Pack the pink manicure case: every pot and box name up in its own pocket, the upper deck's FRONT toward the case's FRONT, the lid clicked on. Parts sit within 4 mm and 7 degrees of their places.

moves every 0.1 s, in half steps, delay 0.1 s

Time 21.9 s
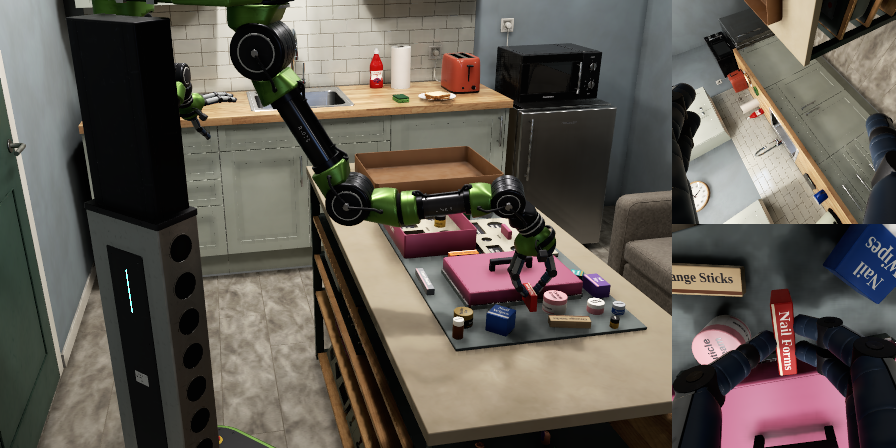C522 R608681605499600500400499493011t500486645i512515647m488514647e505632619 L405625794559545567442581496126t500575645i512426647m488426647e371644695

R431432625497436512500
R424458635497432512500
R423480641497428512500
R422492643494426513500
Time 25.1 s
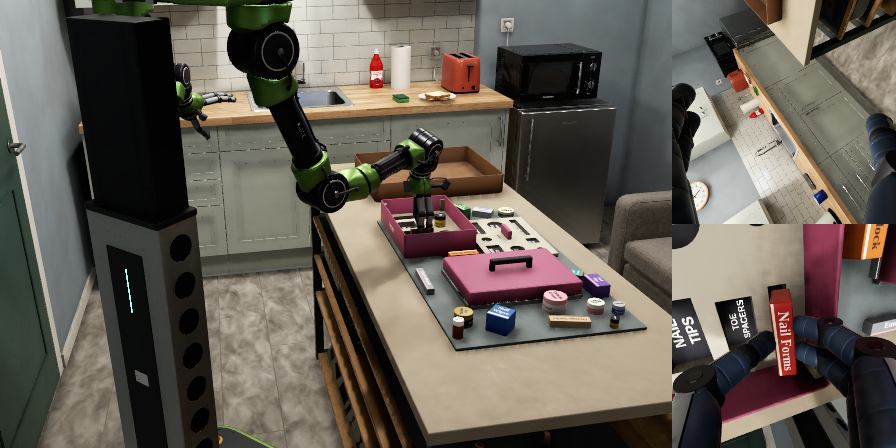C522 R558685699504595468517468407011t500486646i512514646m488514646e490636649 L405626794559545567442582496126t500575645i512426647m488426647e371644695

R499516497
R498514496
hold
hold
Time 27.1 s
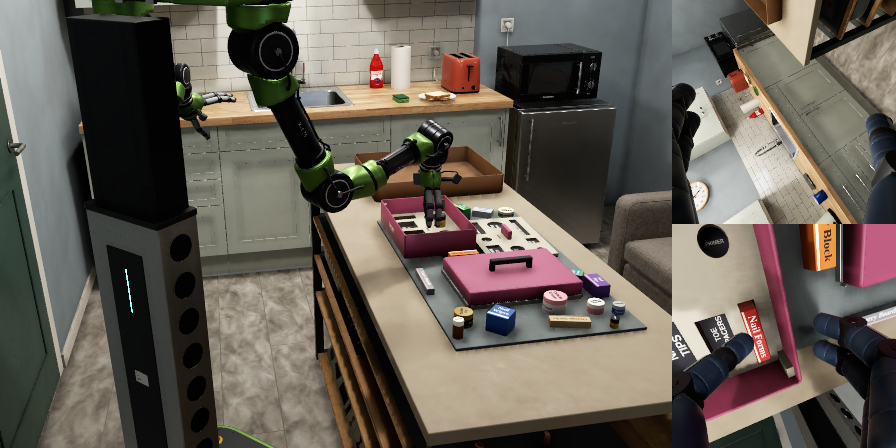C522 R564676691500595469503469405051t500465645i512533646m488533646e493636647 L405626794559545567442582496126t500575645i512426647m488426647e371644695

R595486376514558497500
R596494374512560496500
R596498374512560493500
R595498376512560493500
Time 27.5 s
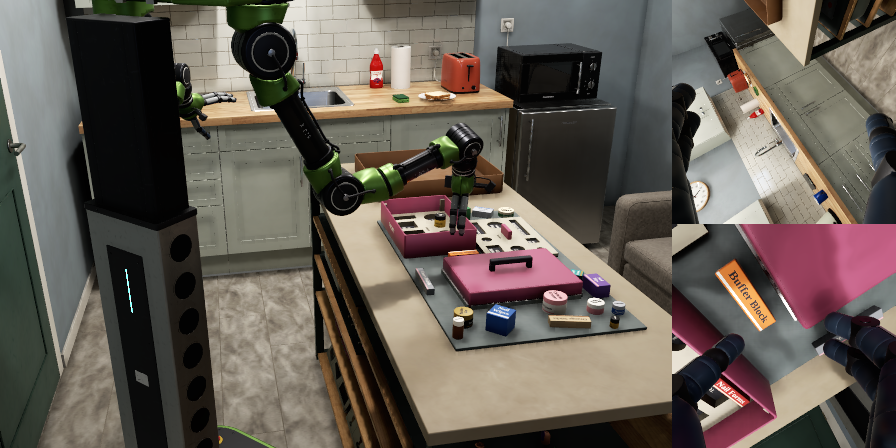C522 R580674670492597479469477408061t500460645i512539646m488539646e499635640 L405626794559545567442582496126t500575645i512426647m488426647e371644695

R593498375510560492500
R593496375511560491500
R593498375510562490500
R593498375508562488500
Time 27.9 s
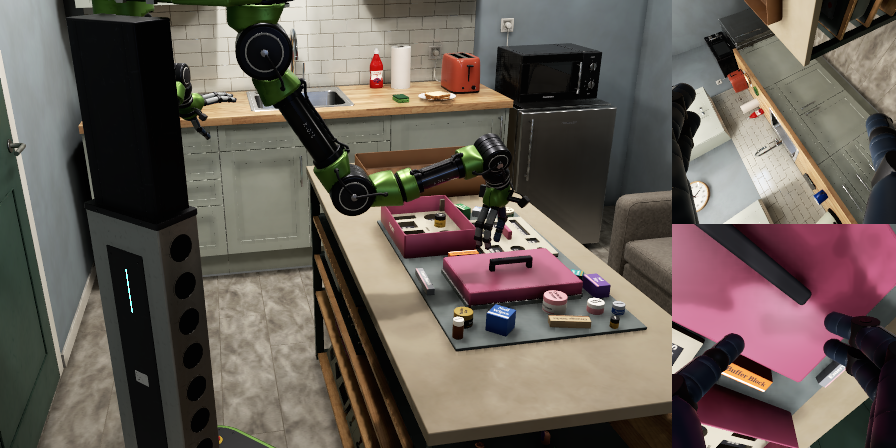C522 R597674649490599490437485423061t500460645i512539646m488539646e506632632 L405626794559545567442582496126t500575645i512426647m488426647e371644695

R595498376506560487500
R592504376506560487500
R591514378505560486500
R583532390505554486500
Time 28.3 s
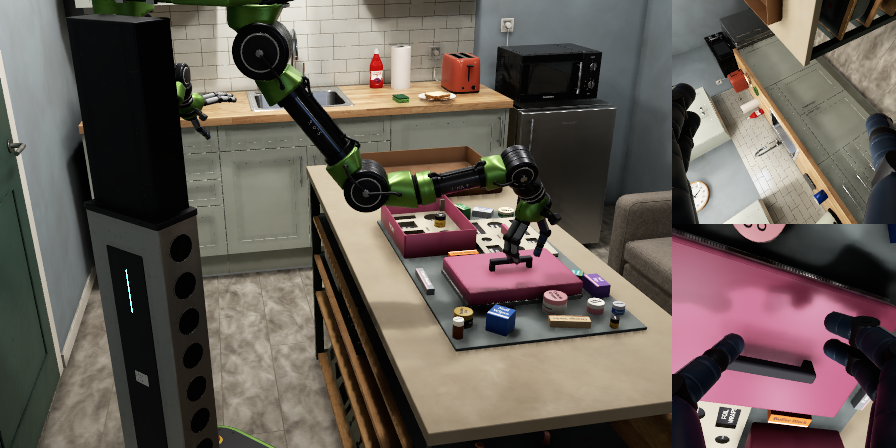C522 R614674627493600497413493451062t500460645i512539646m488539646e515627625 L405626794559545567442581496126t500575645i512426647m488426647e371644695

R569552409502546487500
R547558435500532490500
R526550462499520494500
R511532484
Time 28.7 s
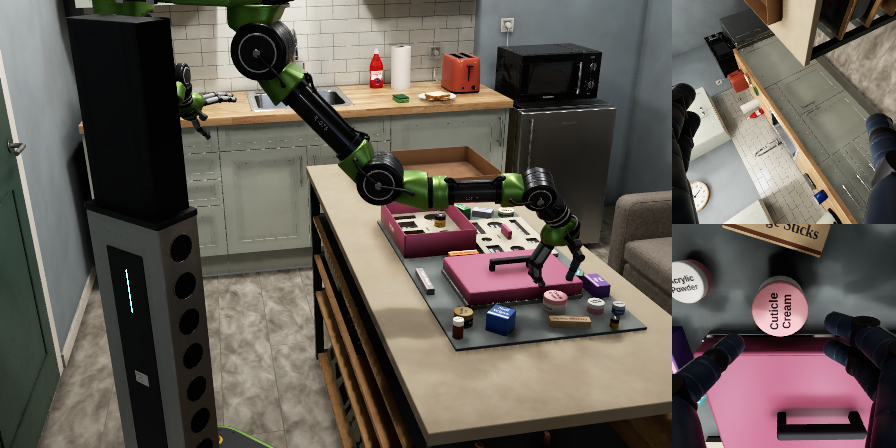C522 R625683612499600500403499475062t500460645i512539646m488539646e523620619 L405625794559545567442581496126t500575645i512426647m488426647e371644695

R501516496499502497500
hold
hold
hold
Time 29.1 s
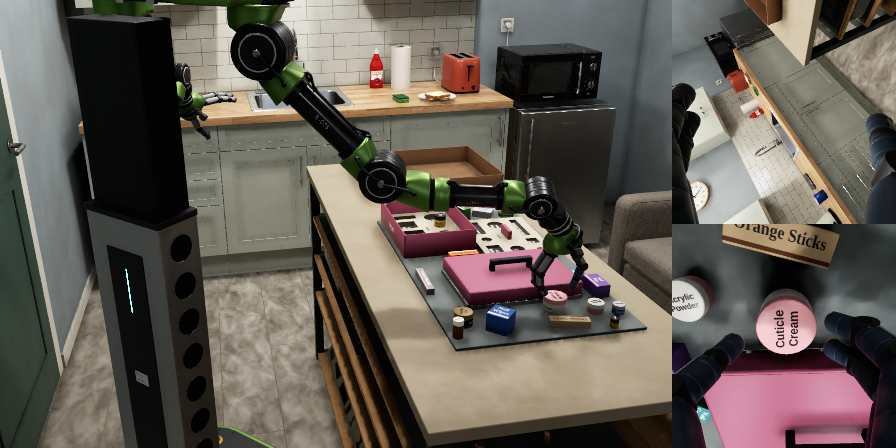C522 R626686611500600500403500477062t500460645i512539646m488539646e524619618 L405626794559545567442581496126t500575645i512426647m488426647e371644695

hold
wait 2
R498496503
hold
hold
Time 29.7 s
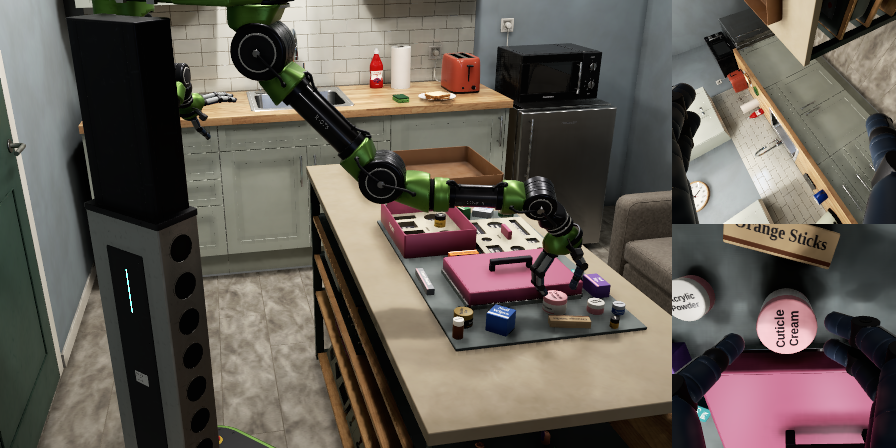C522 R626686611500600500403500477062t500460645i512539646m488539646e524619618 L405626794559545567442581496126t500575645i512426647m488426647e371644695

hold
R497512498
R496526495
R495532494500502500500
R495528497t500504500i500496500m500496500
